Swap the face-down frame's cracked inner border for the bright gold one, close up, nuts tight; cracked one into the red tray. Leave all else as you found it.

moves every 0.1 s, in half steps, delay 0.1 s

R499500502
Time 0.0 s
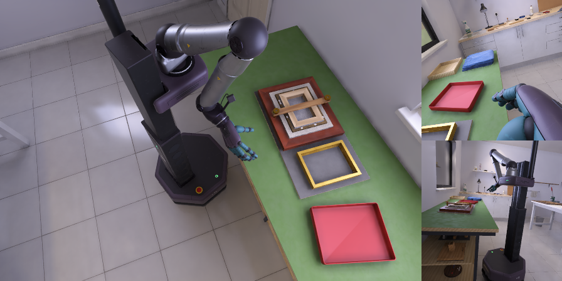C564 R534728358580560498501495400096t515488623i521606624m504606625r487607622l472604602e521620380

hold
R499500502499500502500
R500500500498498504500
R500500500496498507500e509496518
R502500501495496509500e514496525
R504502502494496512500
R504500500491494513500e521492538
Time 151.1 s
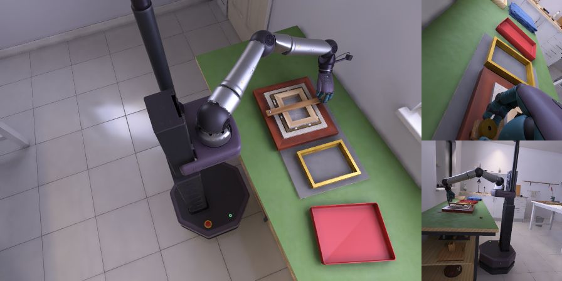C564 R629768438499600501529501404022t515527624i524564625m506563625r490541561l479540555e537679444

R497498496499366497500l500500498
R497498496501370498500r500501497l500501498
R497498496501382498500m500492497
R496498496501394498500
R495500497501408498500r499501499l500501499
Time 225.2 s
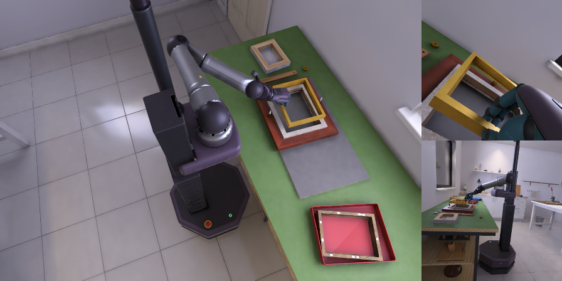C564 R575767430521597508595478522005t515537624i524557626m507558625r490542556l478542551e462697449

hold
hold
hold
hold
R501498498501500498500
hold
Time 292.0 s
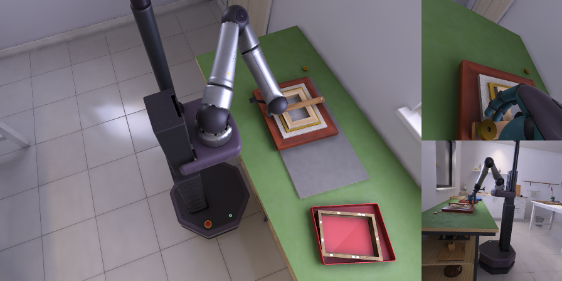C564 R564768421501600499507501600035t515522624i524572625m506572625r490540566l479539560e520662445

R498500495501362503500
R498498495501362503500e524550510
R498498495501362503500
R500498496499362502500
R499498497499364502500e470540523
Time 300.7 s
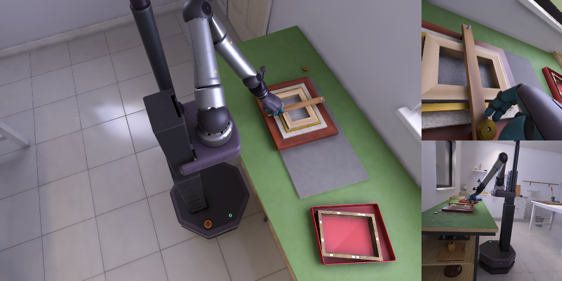C564 R564769420500600500599500485036t515521624i524572626m506572626r490540566l478539559e488647439

R496500498500366500500
R495500497500366500500
R495500497502366501500e625554523
R496498496502366501500
R496498494503368504500e617558508
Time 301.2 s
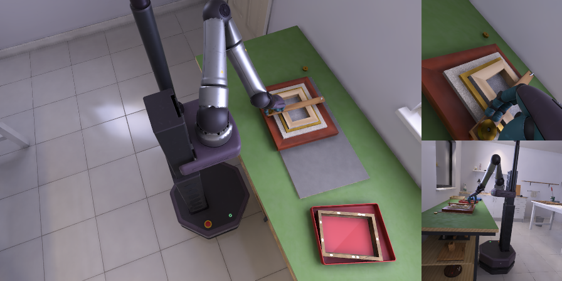C564 R564769421501600499566500575036t515521624i524572626m506572626r490540566l478539559e509656445

R496498494501368503500
R498498495501368503500e580556502
R498498495501366503500
R499498493501366503500e541550507
R499500493501366503500
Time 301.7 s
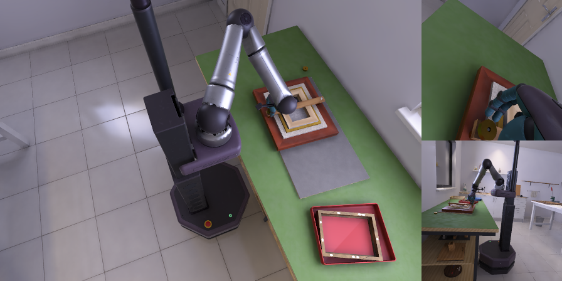C564 R564769421501600499474501597036t515521624i524572626m506572626r490540566l478539559e524667446

R500500496499366502500
R500498496499368502500e486540518
R499498497499368502500
R499498497499368502500
R501498498499368502500e443528525
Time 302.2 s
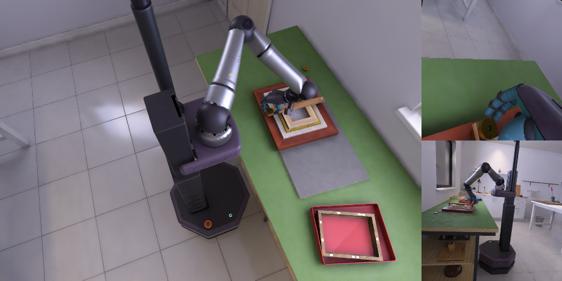C564 R563769421501600500405501531036t515521624i524572626m506572626r490540566l478539559e521675449

R501500498498368499500
R499500497498368499500
R498498499498390499500
R499498497499434502500
R501498498500472500500
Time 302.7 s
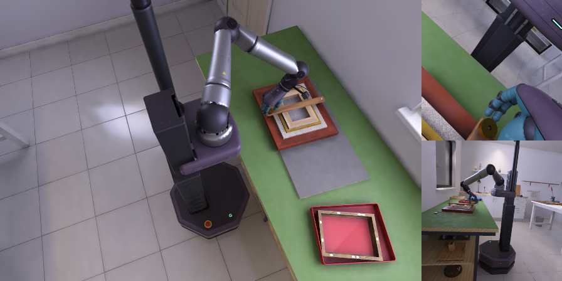C564 R564769421501600500418501443036t515521624i524572626m506572626r490540566l478539559e507678453

hold
hold
hold
hold
hold
Rt500505500i500494500m500494500
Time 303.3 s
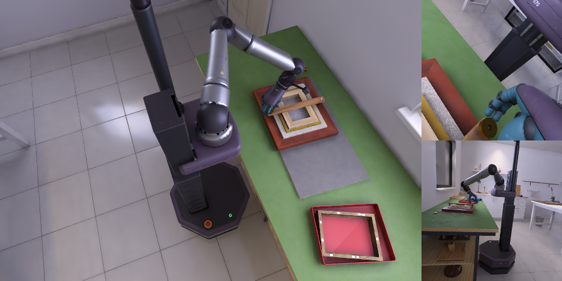C564 R564769421500600500422501438036t515521624i524572626m506572626r490540566l478539559e506678453

hold
Rt500505500i500494500m500494500
Rt500504500i500493500m500494500
Rt500504500i500499500m500499500
R499500497t500506498i499496498m500497498
Rt501516495i498491497m499492496r500500497l501500498
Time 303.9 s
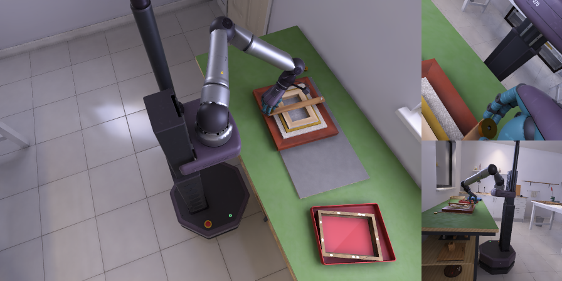C564 R564769421500600500421501438024t515527625i524566626m506566626r490540566l478539559e506678453

Rt502525491i498485495m499486494
R499498497500524500500t503527490i498485495r500500497l501501497
R499498497500566500500i498485495m500486494r500500497e546504494
R499498497500604500500r500500497l500500498
R499498497502626501500r500500497l500500498
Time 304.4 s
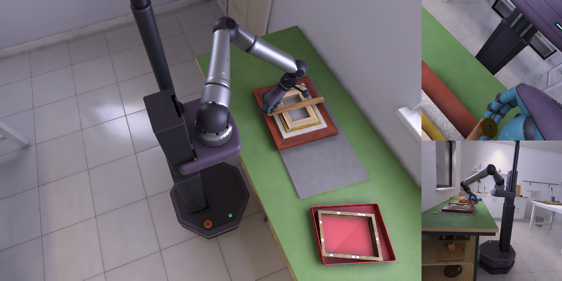C564 R564769421501600500406501465021t515529624i524565625m506565625r490540562l479540556e512678453

R499498497502632501500r500500497l500500498
R499498497502634501500e561478477
R499498497502634501500r500501497l500501498
R499498497503634499500
R499498497503634499500e518468482
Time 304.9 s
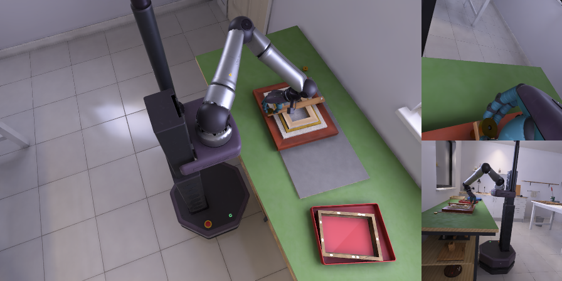C564 R564769420500600499419501559021t515529624i524565625m506564625r490541557l479541553e525673448

R498498499503634499500t504527490m499487495r499501499l500501498
R498498499502634501500
R498498499502634501500e467456494
R499498497500634500500r500502499
R499498497501634498500e423452501
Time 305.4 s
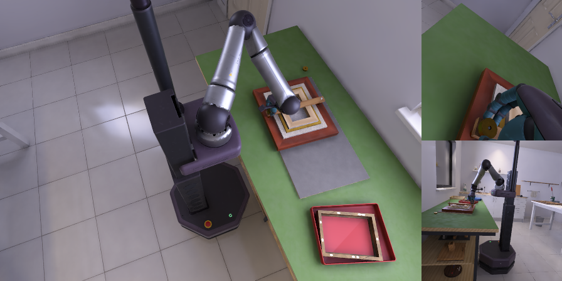C564 R564769421500600500506500600021t516528624i524564625m506564625r490542556l478542551e521664445

R499498497501632498500
R499498497501632498500e384448495
R499498497501634498500
R498498499501634498500e363448478
R499498497501634498500
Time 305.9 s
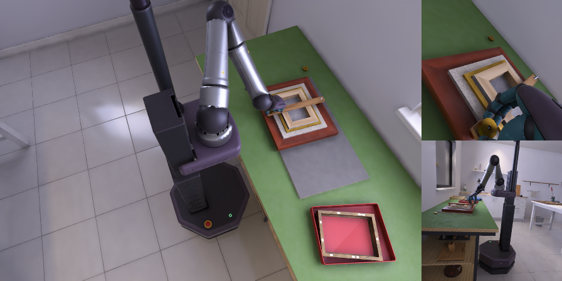C564 R564769420500600500587500549021t516528624i524564625m506563625r490543556l478542551e499652443

R499498497500634500500
R498498499500634500500
R498498499498634499500
R497498501498634499500t501528490m500490496e474514507
R497498501497634501500
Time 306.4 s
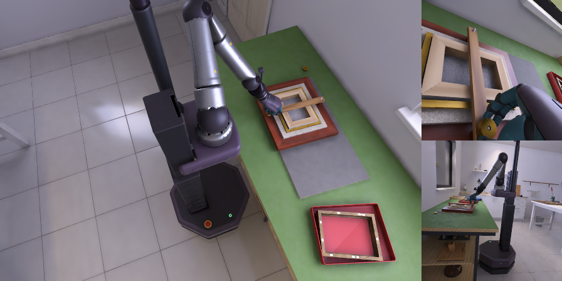C564 R564769420501600501588500453021t516528624i524564625m506563625r490543556l478542551e484648440

R498498499499634502500
R498498499499634502500
R498498499499632502500
R498498499499632502500
R498498499499632502500
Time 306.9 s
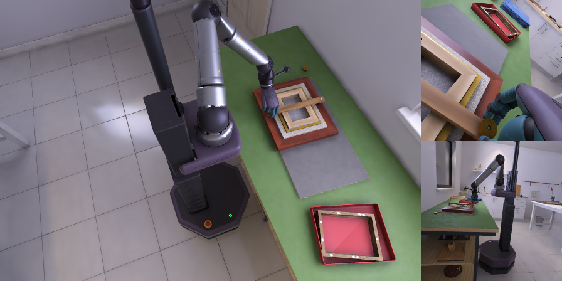C564 R564769420501600500508500400021t516528624i524564625m506563625r490543556l478542551e495655445

R499498497501632503500
R501498498501632503500
R499498497501634503500
R499498497501634503500
R498498499501634503500e589510480
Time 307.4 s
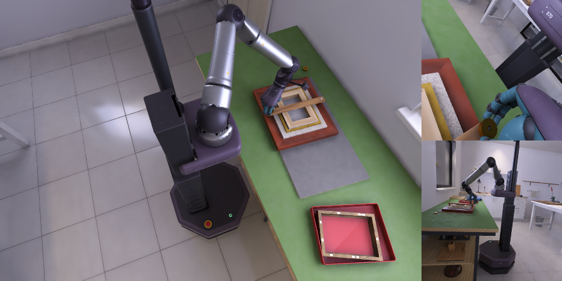C564 R564769420501600500421501439021t513528624i524564625m506564625r490543556l478542551e517660445

R498498499501610503500
R498498499502566501500
R499498497502528501500t510528490m499489495
hold
Rt513528490
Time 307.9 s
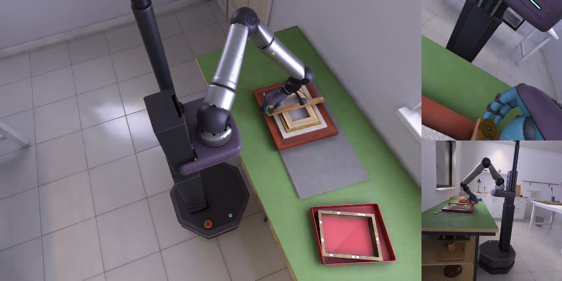C564 R564769421500600500401500484019t508529623i524563625m506563625r490543556l478542551e525661443

hold
Rt511521494i498490497m500492497
Rt504507498i499496499m500497499
Rt500499500i500501500m500501500
Rt500497500i500503500m500503500
Rt500496500i500505500m500505500
Rt504491500i499511500m500510500r500498504l500499504
Rt506492500i499508500r500499503l500499503
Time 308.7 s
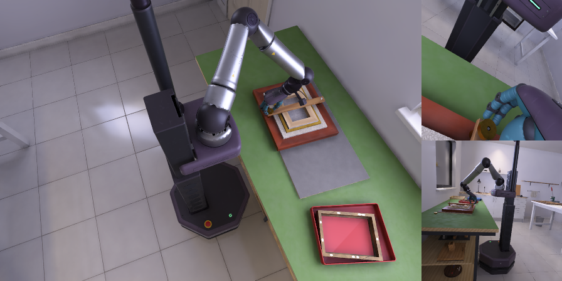C564 R564769421500600500401500484028t508524623i525568625m506567625r490543556l478542551e525661443

Rt505496501r500498507l501498506
R499498497t503500501r500499504l500500503
Rr500500504l500500503
Rt501501500r500500502l500500502
Rm501500500r500500502
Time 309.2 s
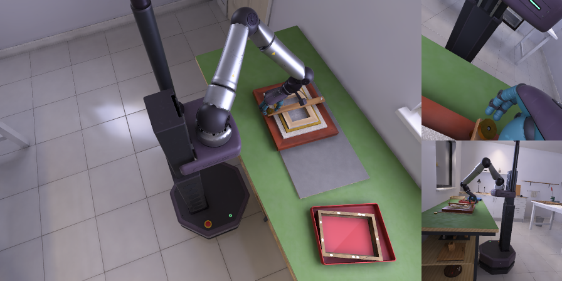C564 R564769420500600500401500484040t514519624i524574625m506574625r490541564l478540558e525661442

R499496497t501500500r500500502
R499482497r500500502l501500501
R500468500500498500500r500499501
R509458513500480500500
R521460529500460500500l500499501
R536474548500434500500
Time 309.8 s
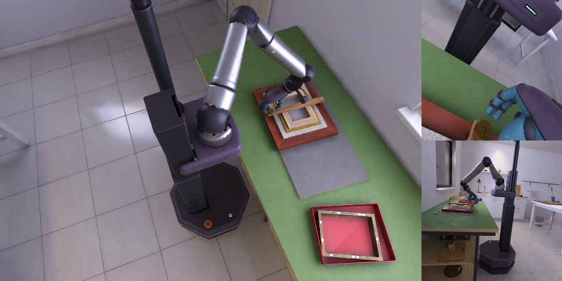C564 R565764422500600500402500478040t515519624i524574625m507574625r490540566l479540559e523657442

R548490560500416500500e473526522
R552500569498406499500
R553504572500402500500
R552508574501400498500
R553510572501400498500
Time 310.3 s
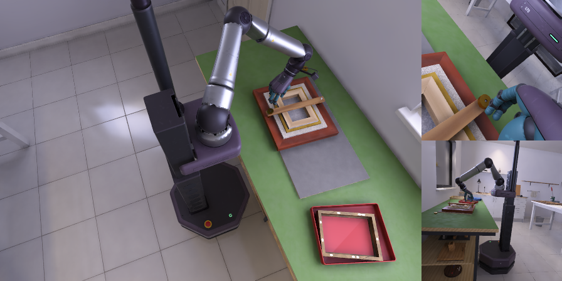C564 R575762436500600500435500424040t515519624i524574625m507574625r490540566l479539560e518663446

R552510574501400498500
R553510572500400500500
R552510574500400500500
R555510573501400498500
R555510573501400498500
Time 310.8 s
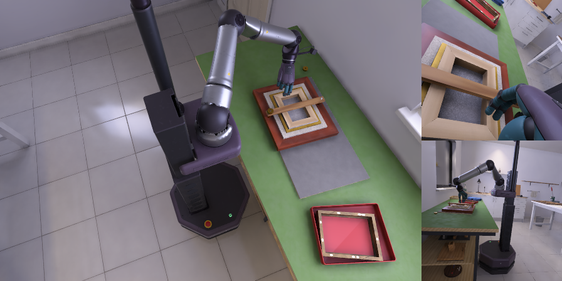C564 R587765452499600500504500400040t515519624i524574625m507574625r490540566l479539560e513668449

R555510573501400498500
R555510573501400498500
R555510573501400498500
R553510572501400498500
R553512572503400499500
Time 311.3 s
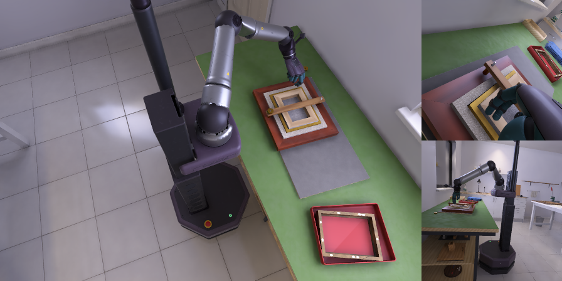C564 R599767468499600499571500430040t515519624i524574625m507574625r490540566l479539560e512668450

R554512570503400499500
R556512571503400499500
R556512571503400499500
R556514571503400499500
R554514570503400499500
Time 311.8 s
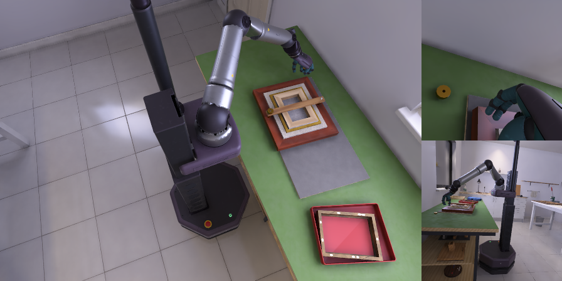C564 R611771484499600498600501497040t515519624i524574625m507574625r490540566l479539560e525666445

R553516572504400500500
R552516569504402500500
R552518565504410500500
R544526545505434498500
R528536523505462498500
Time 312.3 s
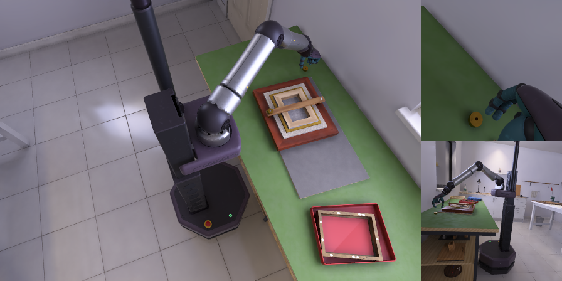C564 R622776500500600498577502564040t515519624i524574625m507574625r490540566l479539560e555672428

R512532506504484500500
hold
hold
hold
hold
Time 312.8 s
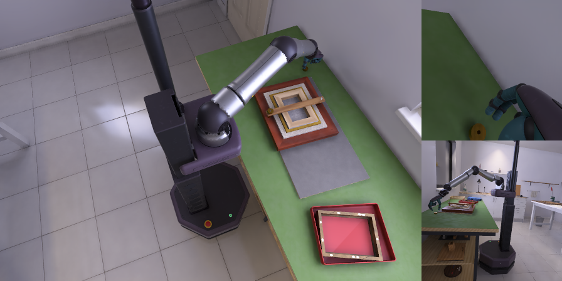C564 R625780502500600499569500572040t515519624i524574625m507574625r490540566l479539560e560678425

hold
R499510497
R497520496
R497532496
R497534496
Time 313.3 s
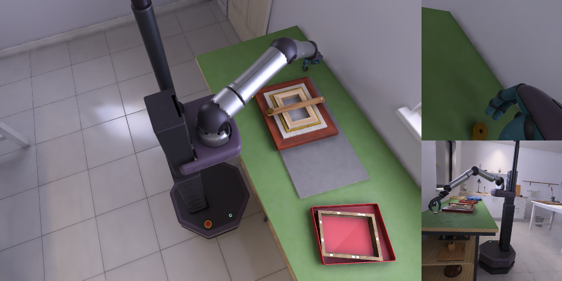C564 R624784502500600499570500572040t515519624i524574625m507574625r490540566l479539560e560680426

R499530497
R499524497
hold
hold
hold
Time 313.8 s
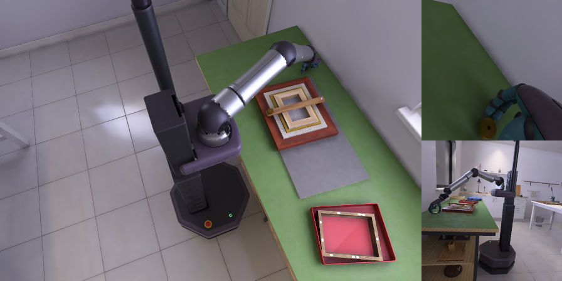C564 R624789502500600500570500572040t515519624i524574625m507574625r490540566l479539560e561684426

hold
Rt500505500i500496500m500496500
hold
Rt500505500i500496500m500496500
Rt500505500i500496500m500496500
Rt500504500i500496500m500496500
Rt500504500i500496500m500496500
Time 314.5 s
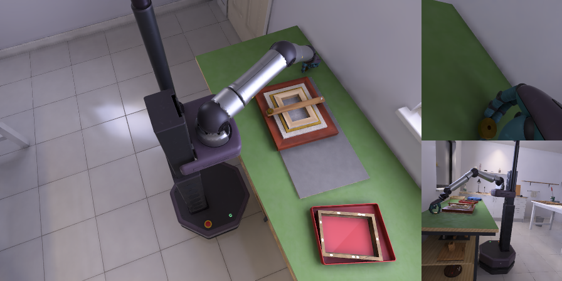C564 R624789502500600500570500572028t515526625i524569625m507568625r490540566l479539560e561684426

Rt500505500i500496500m500496500
Rt500500499i500501500m500498500
Rt501507498i499497499m499498499l500500499
Rt501514496i499494498m499495498r500500497l501500498
Rt502520495i499491498m499492497l501500497
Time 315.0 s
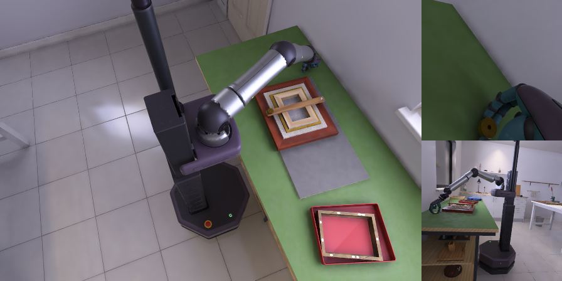C564 R624789502500600500570500572023t515528624i524567625m506566625r490540565l479539559e561684426

Rt501518495r500500497
R499496497i498490498m500491497r500500497l501500497
R499492497i498490497r500500497
R499482497r500500497l501501498
R498472499r500500497l500500498
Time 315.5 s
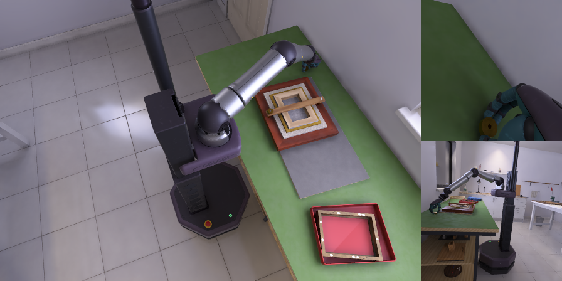C564 R624788502500600500569500572022t515529624i524566625m506565625r490540560l480539555e561683426

R498464499
R498462499r500501498l500500498
R499466497
hold
Rr499501499l500501499
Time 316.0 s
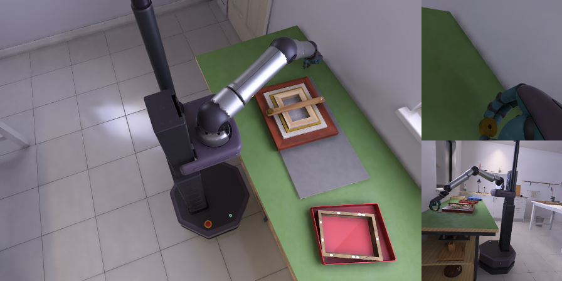C564 R624781502500600500570500572022t515529624i524566625m506565625r491540558l479539552e560678425

hold
hold
R499482497r500501499l500501499
R499468493500496500500
R501458471500480500500
R501458445500462500500r500502499l500501500
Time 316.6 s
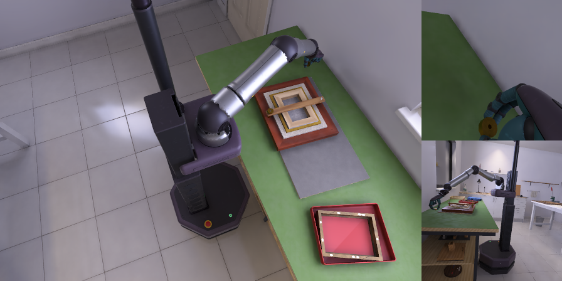C564 R624778501500600499567500574022t515529624i524566625m506565625r490542556l478541551e561675423

R505456415502442501500
R506452395502426501500
R508450383502414501500
R510448375502408501500
R510450370504406502500
